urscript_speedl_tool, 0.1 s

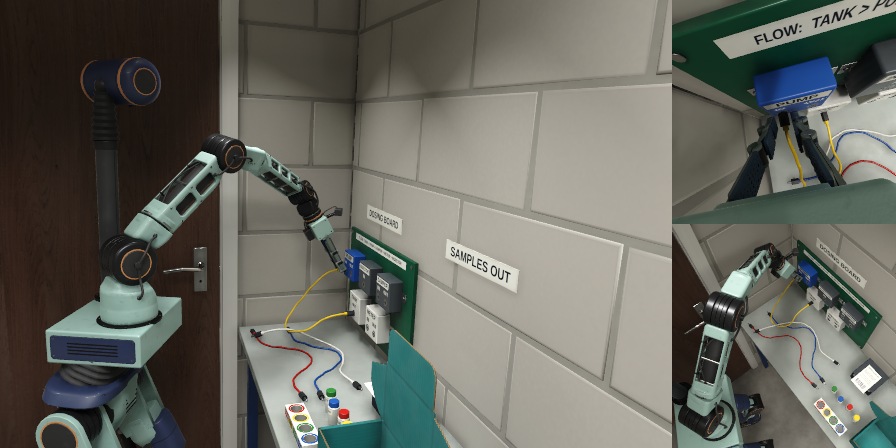R 28 463 1715, 47 87 16, 32 0 -95, 26. Base. Camera 700, 1 19 98, 100 -4 0

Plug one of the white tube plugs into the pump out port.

speedl(in_tool([-0.001, -0.001, -0.060, 0.00, 0.00, 0.00]), a=5)
rq_move(206)
set_base([0.000, 0.000, 0.00])
